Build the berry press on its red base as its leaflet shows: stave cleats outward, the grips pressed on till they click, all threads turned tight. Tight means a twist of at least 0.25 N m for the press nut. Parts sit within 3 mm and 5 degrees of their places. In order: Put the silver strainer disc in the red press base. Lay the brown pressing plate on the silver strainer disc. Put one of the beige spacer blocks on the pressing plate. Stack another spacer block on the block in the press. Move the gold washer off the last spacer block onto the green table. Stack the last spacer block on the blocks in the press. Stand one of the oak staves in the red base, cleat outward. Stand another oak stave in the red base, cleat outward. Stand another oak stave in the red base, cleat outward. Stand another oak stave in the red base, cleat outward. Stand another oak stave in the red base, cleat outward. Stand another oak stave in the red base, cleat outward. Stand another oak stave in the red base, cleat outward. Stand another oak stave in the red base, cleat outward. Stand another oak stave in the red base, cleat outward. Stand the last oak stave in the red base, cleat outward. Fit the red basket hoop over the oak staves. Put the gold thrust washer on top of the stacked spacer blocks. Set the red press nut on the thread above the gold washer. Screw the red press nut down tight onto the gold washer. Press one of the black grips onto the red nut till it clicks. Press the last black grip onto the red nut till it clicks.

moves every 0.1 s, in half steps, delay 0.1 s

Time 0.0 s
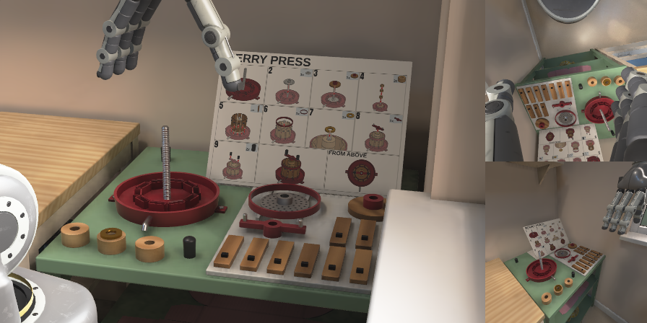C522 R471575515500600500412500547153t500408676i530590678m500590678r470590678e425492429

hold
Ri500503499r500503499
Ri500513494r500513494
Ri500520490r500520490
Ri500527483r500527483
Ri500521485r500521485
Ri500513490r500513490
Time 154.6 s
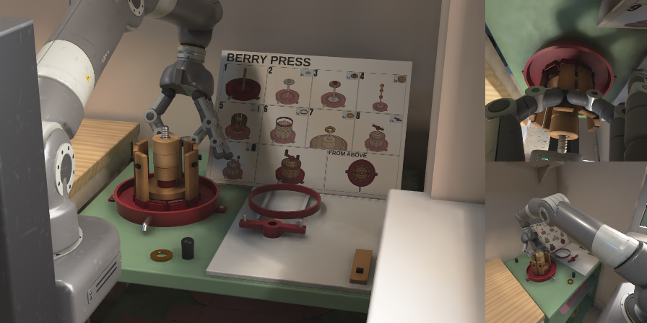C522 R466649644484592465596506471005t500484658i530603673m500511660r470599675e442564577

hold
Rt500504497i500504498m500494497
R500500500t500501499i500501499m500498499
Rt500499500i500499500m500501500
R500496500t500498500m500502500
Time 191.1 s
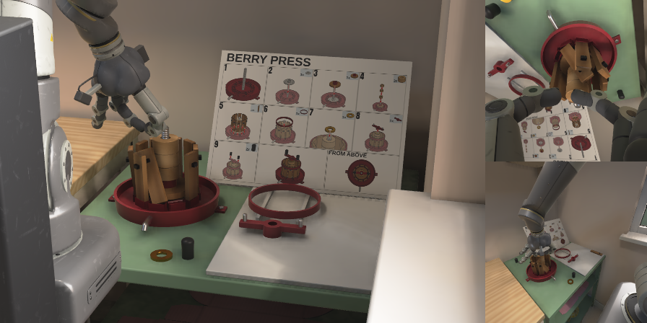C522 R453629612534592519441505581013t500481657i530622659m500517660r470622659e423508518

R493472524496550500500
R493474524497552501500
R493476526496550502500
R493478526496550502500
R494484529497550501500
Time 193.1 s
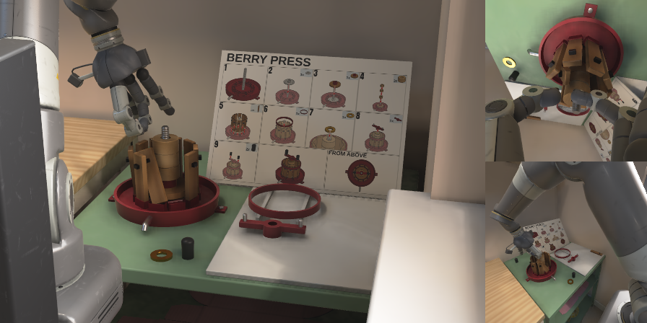C522 R449637623533593485519509598013t500481657i530622659m500517660r470622659e420534543

Re500524496
hold
hold
hold
hold
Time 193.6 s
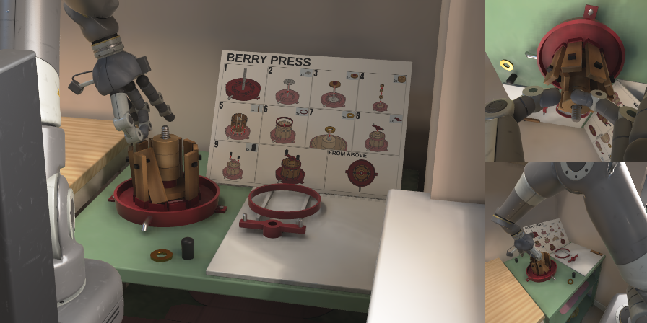C522 R449639623533593485519509598013t500481657i530622659m500517660r470622659e420537542

R503514499498502499500
R505526499499504497500
R507526500499504497500
R507516497
R505510496
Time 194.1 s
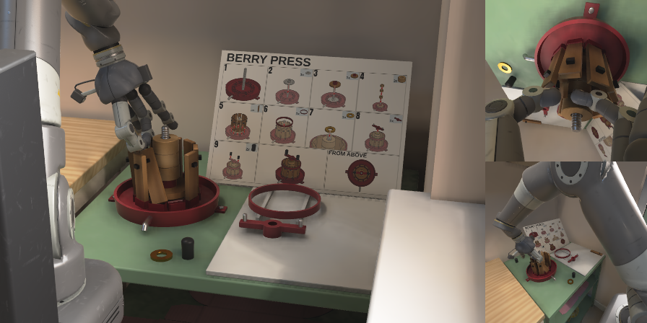C522 R451644623534593483521510597013t500481657i530622659m500517660r470622659e420539545

R502508497
hold
hold
hold
Rt500505500i500502498m500495500r500502498
hold
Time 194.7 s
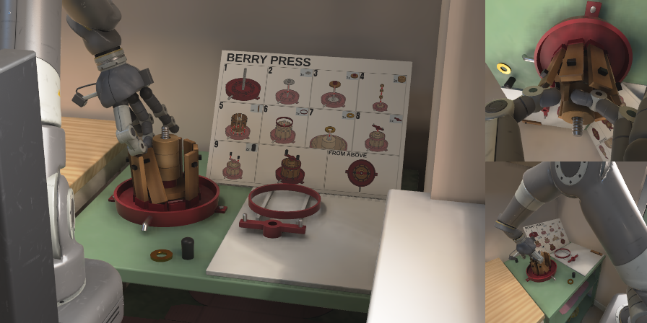C522 R451645622534593483521510597011t500482657i530622659m500516660r470622659e420539545

Rm500495500
Rt500504500i500503497m500495500
Rm500495500
Rt500499499m500498498
Rt500501498i500501499m500495496r500500499
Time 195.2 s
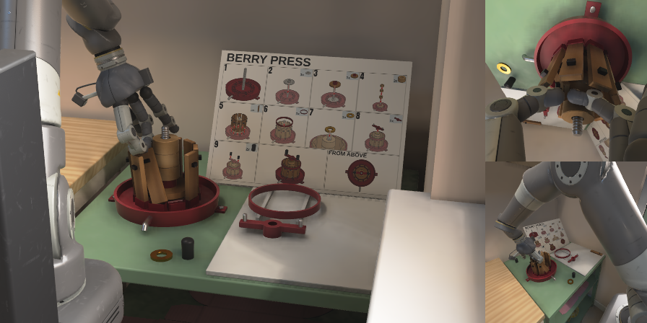C522 R451645622534593483521510597003t500485658i530621661m500512661r470621660e420539545

Rt500502498i500496503m500494496r500495504
Rt500504498i500493506r500493506
R502500501i500493505r500494505
Ri500495503r500495503
Ri500496503r500496503
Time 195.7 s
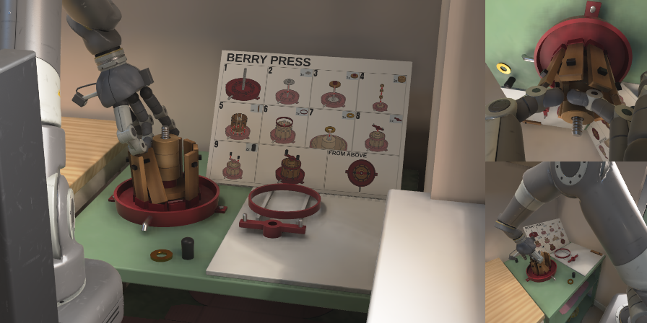C522 R451645623534593483521510597003t500485657i530610668m500511660r470610669e420539545

Ri500493504r500498501
hold
Ri500497502
Ri500496502r500497502
Rr500495503
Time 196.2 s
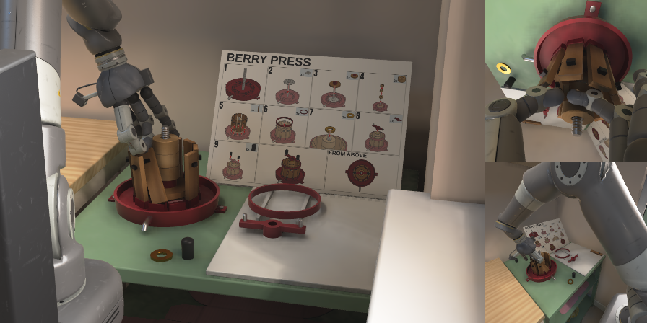C522 R451645622534593483521510597003t500485658i530604673m500511660r470607670e420539545

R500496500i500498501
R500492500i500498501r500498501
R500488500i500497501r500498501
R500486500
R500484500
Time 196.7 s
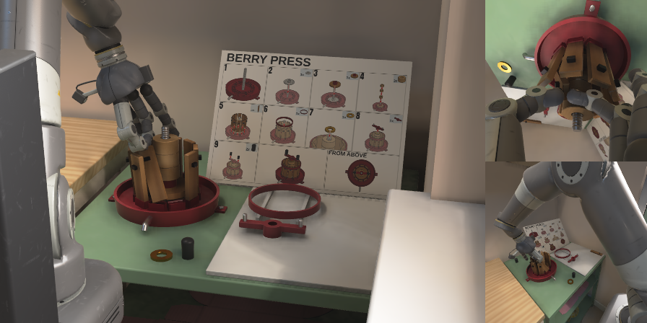C522 R451642623534593484521510597000t500486657i530598675m500509659r470602673e420538544

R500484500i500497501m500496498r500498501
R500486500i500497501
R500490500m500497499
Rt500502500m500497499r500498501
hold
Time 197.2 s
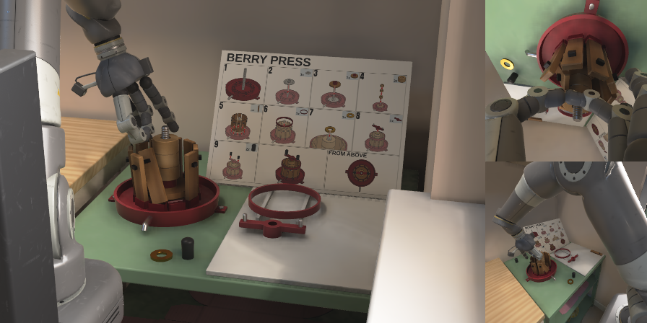C522 R451639623534593483521510597000t500487657i530595676m500507659r470599675e420538543

hold
Rt500501500i500503499m500499500r500501499
R500500500497502505500t500500501i500506497m500500501r500503498
R498500503493506512500t500497501i500515492m500504501r500513492
R496504507488508516500t500495500i500520488m500508500r500516490
R496504507487508518500t500494500i500521485m500508500r500516489
R498510503489508514500i500515488r500514489
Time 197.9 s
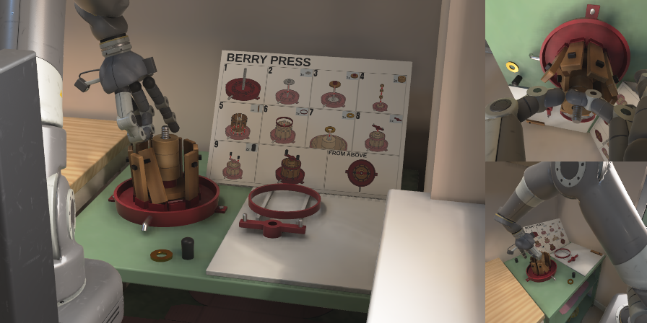C522 R450640623525594476524518595006t500484658i530613666m500513659r470613666e423541548

R501516498492506509500r500510492
R502520497
R502516497499500502500
R503512495
R502508497
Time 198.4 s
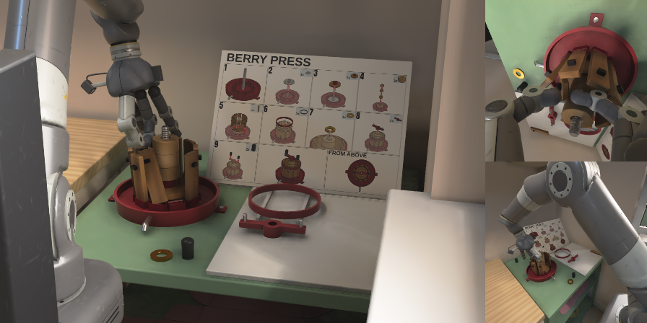C522 R450644623518594471526524594012t500481658i530624657m500517660r470625657e425544552

R501504498
hold
hold
Rt500505500m500496500
Rt500506500m500495500
hold
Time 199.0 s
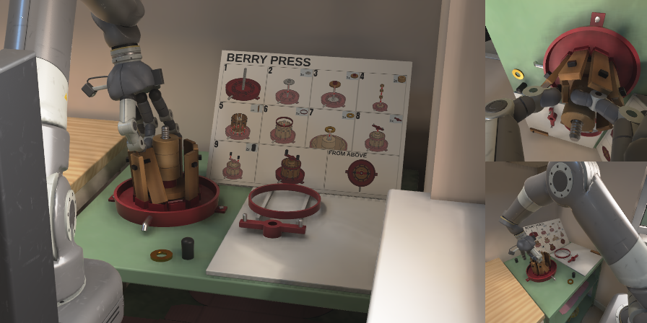C522 R450645622518594471526524594009t500483658i530624657m500515660r470625657e425544551

Rt500504500m500495500
Rt500503500m500495500
Rt500500499i500499501m500498498r500499501
Rt500501498i500497503m500497497r500495504
Ri500495505r500493506
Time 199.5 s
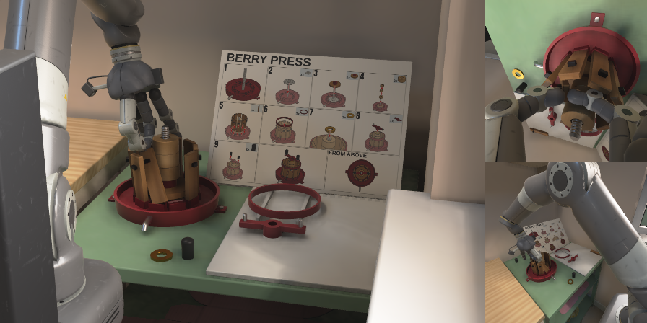C522 R450644623518594471526524594003t500486658i530624657m500511660r470624657e425544551

Rt500503499i500493506m500496499r500493506
Rt500503499i500492506r500492506
Ri500492506r500494504
Ri500492505
R501502498i500492505r500495503
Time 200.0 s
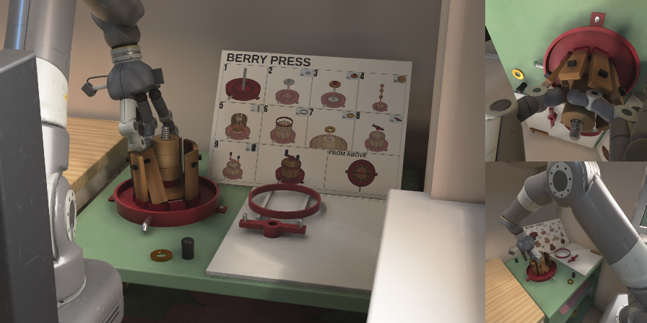C522 R450644623518594471526524594003t500485658i530613666m500511660r470613666e425544551

Ri500494504r500494504
hold
R500500500
R500498500i500499501r500498501
hold
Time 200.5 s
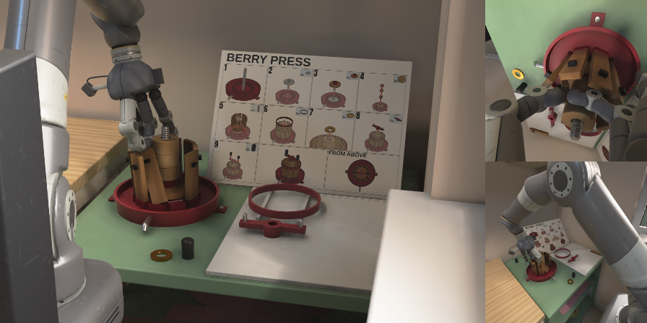C522 R450644622518594471526524594003t500485658i530606671m500511660r470607670e425544551

R500496500
R500494500
R500492500
R501492498
R501492498
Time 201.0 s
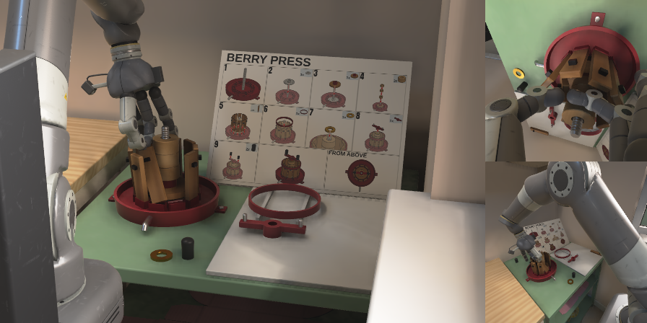C522 R450643622518594471526524594002t500486658i530606671m500511660r470605671e425543551

R500492500
R502490501
R500490500
R500494500
hold
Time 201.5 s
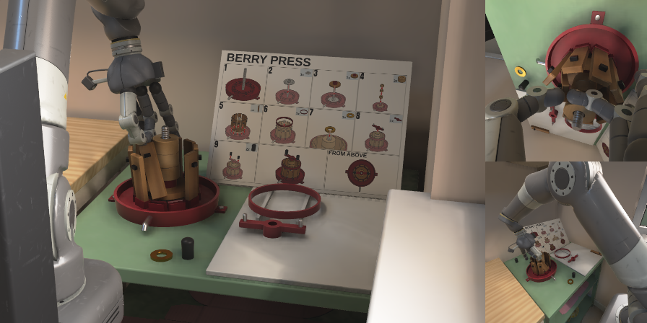C522 R451641622518594471526524594003t500486658i530606671m500511660r470605671e425543550

hold
hold
hold
R501496498502500501500
R501492498503500502500
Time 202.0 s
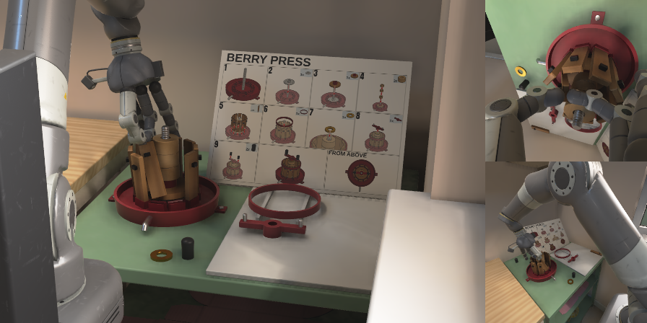C522 R451640622518594471526524594003t500485658i530606671m500511660r470605671e425543550

R503486495505500503500
R504484493507500504500
R507480488513500505500
R508478486516500508500
R509480482516498508500t500502499m500497499
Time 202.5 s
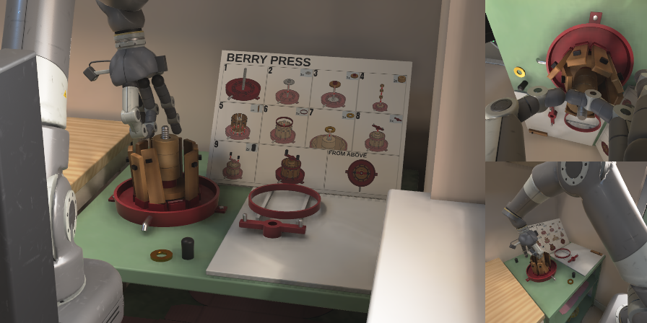C522 R452636620513597480525516596000t500487657i530606671m500509659r470606671e426537542

R509486482518498509500t500502499
R507492476520500510500
R509498473522500511500
R508506475522498511500m500498499
R507510474522498511500
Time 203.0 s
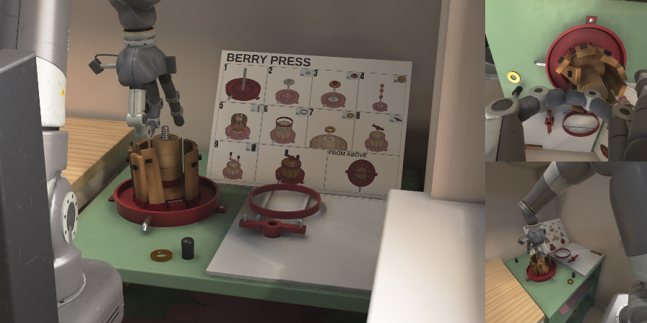C522 R454635614505600499522500597000t500488657i530606671m500508659r470606671e429529526

R505512475519500511500t500501500i500501499m500499500r500501499
R508512479517500510500i500503498r500503498
R507514485514500508500r500504498
R505512487513500505500i500503498m500498499
R503508490510500503500t500502499r500502499
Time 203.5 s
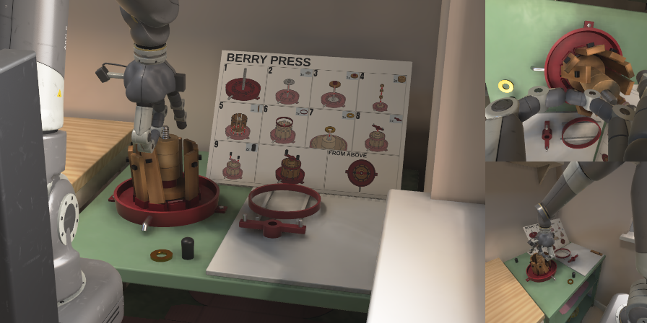C522 R455638610496599515523486596000t500488658i530608669m500508660r470610669e430526516

R501504494505500503500
Ri500501499
hold
hold
R500490500t500497503i500503498m500503503r500502498
R500478500t500482513i500508494m500516510r500508494
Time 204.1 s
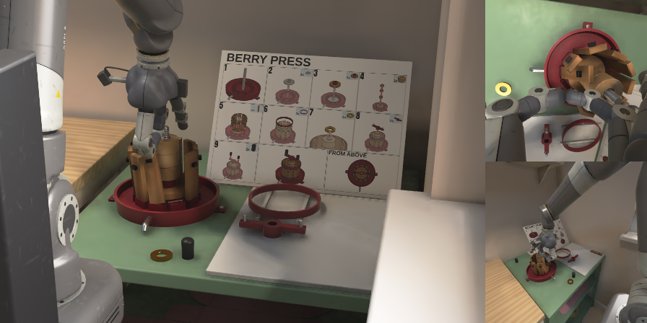C522 R455639609495598517523485596000t500488658i530610668m500508660r470610668e430525514

R500470500t500468517i500512491m500535517r500513490
R499470502501498498500t500466514i500511492m500531513r500511491
R498478503500492496500i500507494m500524507r500507494
R498488503500486493500i500503497
R495496504498486492500m500505501
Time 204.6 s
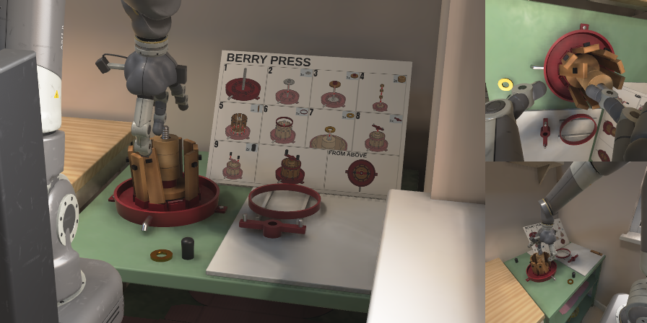C522 R455632609497598517518484597071t500451677i530623658m500546677r470624658e429524511

R494498506498486492500i500503497
R494500506501484491500i500503497
R497502505501484491500i500503497
R497502505501486491500
R496502507501486491500i500503497
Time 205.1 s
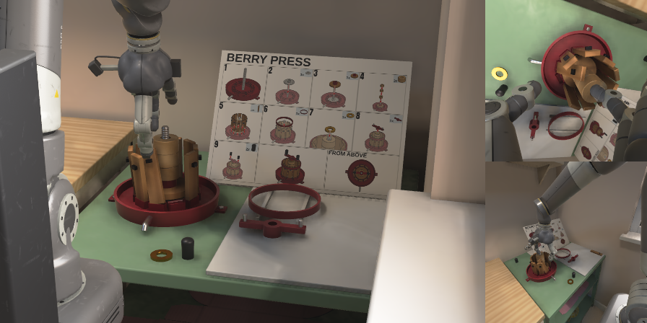C522 R454632611502599517503483599076t500450676i530619662m500548678r470624657e428524512

R495502504499484490500i500503497
R495502504499484490500i500503497
R495502504501486491500
R497502505500486493500i500505496
R497502505500486493500
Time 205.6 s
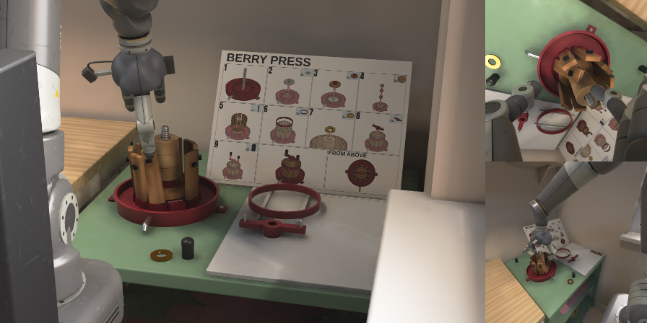C522 R453632612508598518487484598076t500450676i530616665m500548678r470624657e427524512

R497504505501486491500i500506495
R495506504499484490500i500505496
R495506504501484491500i500504496
R497508505501486491500
R496512502500490493500
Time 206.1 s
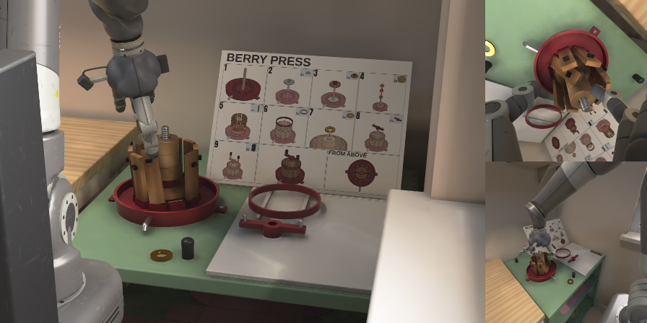C522 R452634614514597519472485595076t500450676i530623658m500548678r470624657e426525512

R496516502500494496500
R500518500
R501512498
hold
hold
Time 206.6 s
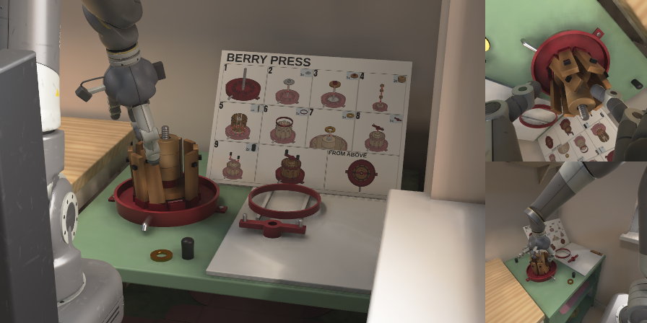C522 R452638614516597520468486594076t500450676i530624657m500548678r470624657e426525514

R501514503
R501528503
R501532503
R501528498
R501522498
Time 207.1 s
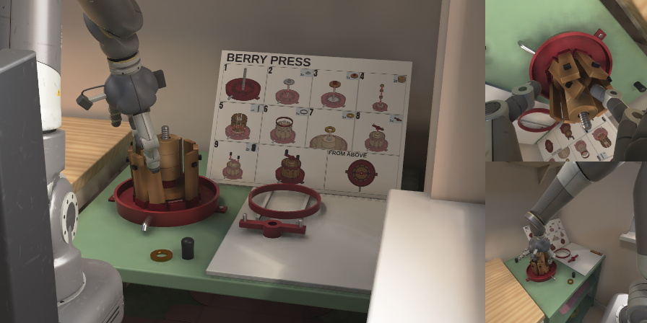C522 R452643614516597520468486594076t500450676i530624657m500548678r470624657e427526517

R501514498
R502506497
R502502492
R504500489
R505500487
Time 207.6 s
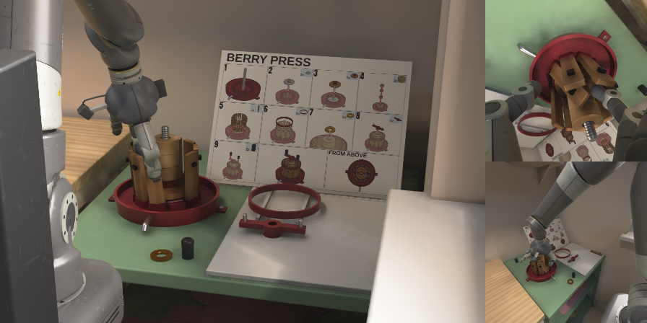C522 R452646613516597520468486594076t500450676i530624657m500548678r470624657e427526517

R505500487
R505500487
R505500487
R505500487
R505500487
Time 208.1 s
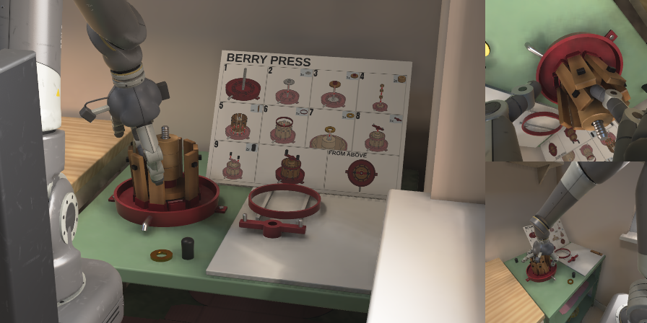C522 R454646610516597520468486594076t500450676i530624657m500548678r470624657e427525514

R505498487
hold
R502500497
hold
hold
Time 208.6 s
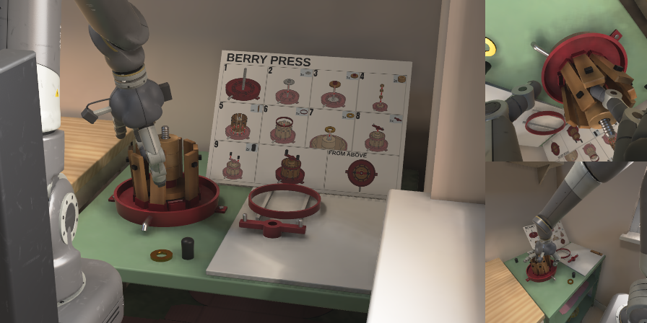C522 R455646607516597520468486594076t500450676i530624657m500548678r470624657e427525513

R503500499
R503500499
R504500498
R504498498
R501494498
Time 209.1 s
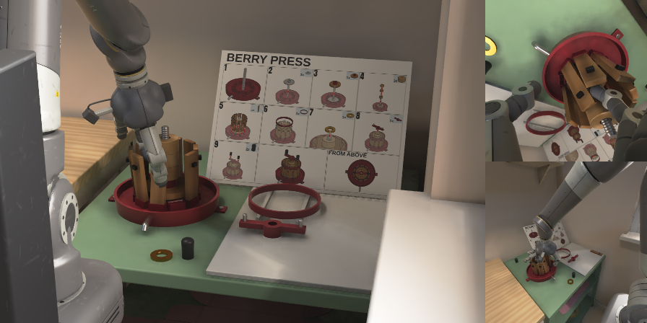C522 R456646607516597520468486594076t500450676i530624657m500548678r470624657e427525512

R497488501
R497476501
R497466501
R497458501
R499456502
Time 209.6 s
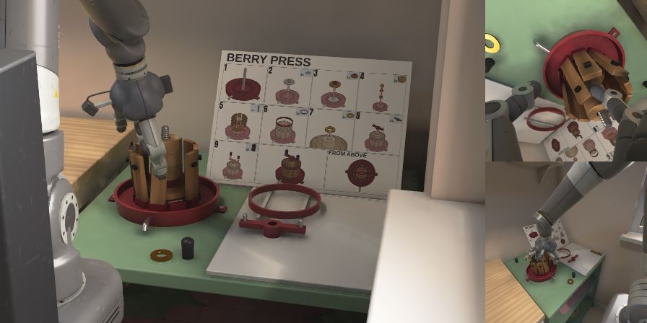C522 R455640607516597520468486594076t500450676i530624657m500548678r470624657e426524509

R500472500
hold
hold
hold
hold
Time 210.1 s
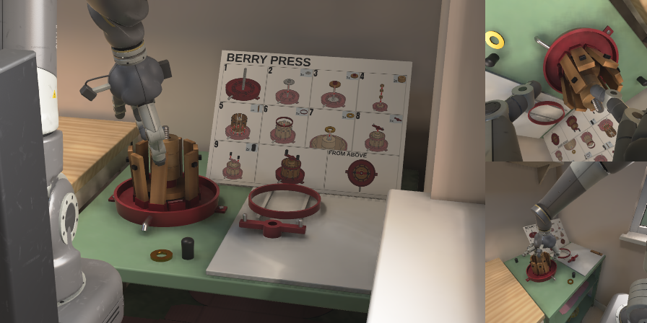C522 R455635607516597520468486594076t500450676i530624657m500548678r470624657e426523507

R501498505495488501500t500507492m500492490
R504496509492474502500t500511486m500488485
R504496512492470502500t500512483m500488484
R504494512492472502500t500511488m500489491
R503494511492472502500m500495496
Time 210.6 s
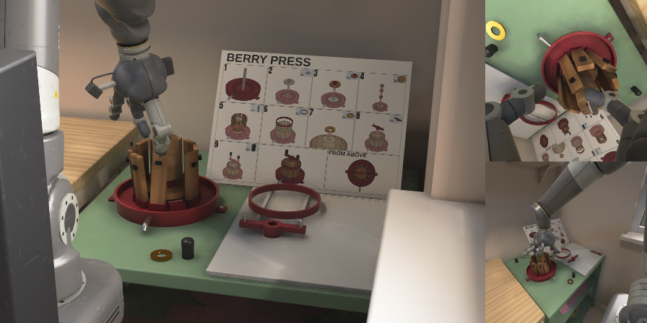C522 R456634609511598517451491587049t500462662i530624657m500534662r470624657e428524511

R503496511492472502500m500496499
R503496511492472502500t500503500m500497500
R504496512489472503500t500503501m500497500
R504496512489472503500t500497504i500498502m500493498r500498502
R503500511492472502500t500502501i500501500m500499500r500501500
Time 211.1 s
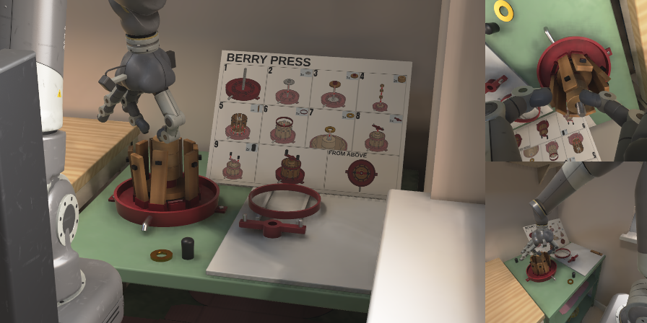C522 R457633612505599510430497571035t500469657i530624657m500528660r470624657e430526518

R502502513492472502500
R502506513492472502500
R504512512492472502500
R503516511492472502500
R502518513492472502500
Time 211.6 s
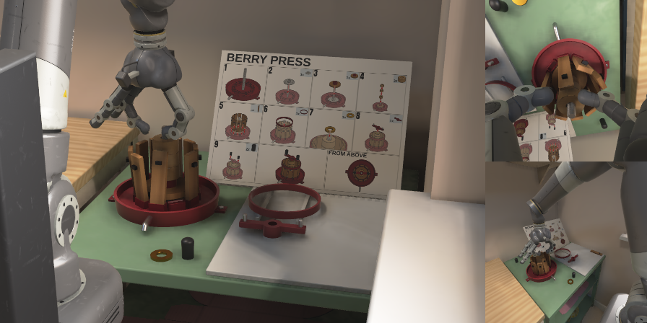C522 R457634615502600503413500549033t500471658i530624658m500527660r470625657e433529525

R503518511490472501500
R503518511490472501500
R503516511492474502500
R500510507496486502500
R501504503500496500500
